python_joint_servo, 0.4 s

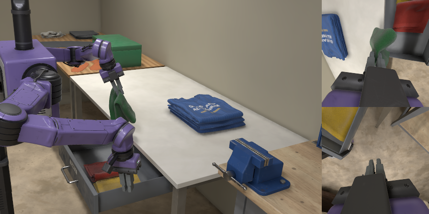R joints 86 127 73 136 -82 -79 -12, 269 -466 851, 14 1 -99, 70 -71 9, 9. L joints 76 26 110 120 -69 -128 29, 434 13 1004, 35 -8 -93, -91 20 -36, 10. Torso joints 735. Base. Camera -145 -1397 1546, 46 81 -37, 88 -47 5
right.servo_j([1.502, 2.213, 1.281, 2.366, -1.424, -1.376, -0.210])
right.gripper.move(0.009)
left.servo_j([1.332, 0.460, 1.922, 2.097, -1.210, -2.239, 0.506])
left.gripper.move(0.010)
torso.move(0.735)
base.move(0.000, 0.000, 0.000)

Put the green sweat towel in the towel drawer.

right.servo_j([1.502, 2.213, 1.280, 2.366, -1.425, -1.374, -0.211])
left.servo_j([1.246, 0.383, 1.978, 2.127, -1.258, -2.214, 0.244])
left.gripper.move(0.006)
